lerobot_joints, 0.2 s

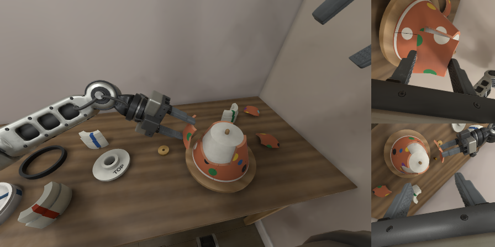R joints 132 74 -67 121 -44 101 -92, 255 -222 404, 31 43 -85, 26 82 51, 71. L joints 66 35 -67 111 -74 54 58, 370 -56 167, -14 -84 -52, -1 -52 85, 55. Torso joints 413. Base. Head -10 44. Camera 121 -14 430, 71 -13 -69, -17 -98 0
{"right_j1.pos": 132.1, "right_j2.pos": 74.1, "right_j3.pos": -66.8, "right_j4.pos": 121.3, "right_j5.pos": -44.1, "right_j6.pos": 100.5, "right_j7.pos": -91.8, "right_grip.pos": 65, "left_j1.pos": 65.8, "left_j2.pos": 34.8, "left_j3.pos": -67.3, "left_j4.pos": 110.8, "left_j5.pos": -74.0, "left_j6.pos": 53.6, "left_j7.pos": 57.8, "left_grip.pos": 50, "t1.pos": 412.9, "forward.pos": 0.0, "left.pos": 0.0, "turn_left.pos": 0.0, "pan.pos": -10.0, "tilt.pos": 44.0}

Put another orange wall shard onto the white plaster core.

{"right_j1.pos": 132.1, "right_j2.pos": 74.1, "right_j3.pos": -66.8, "right_j4.pos": 121.4, "right_j5.pos": -44.1, "right_j6.pos": 100.5, "right_j7.pos": -91.8, "right_grip.pos": 65, "left_j1.pos": 62.7, "left_j2.pos": 30.0, "left_j3.pos": -67.4, "left_j4.pos": 106.4, "left_j5.pos": -72.8, "left_j6.pos": 53.5, "left_j7.pos": 48.1, "left_grip.pos": 47, "t1.pos": 413.0, "forward.pos": -0.2, "left.pos": 0.0, "turn_left.pos": 0.0, "pan.pos": -10.0, "tilt.pos": 43.9}
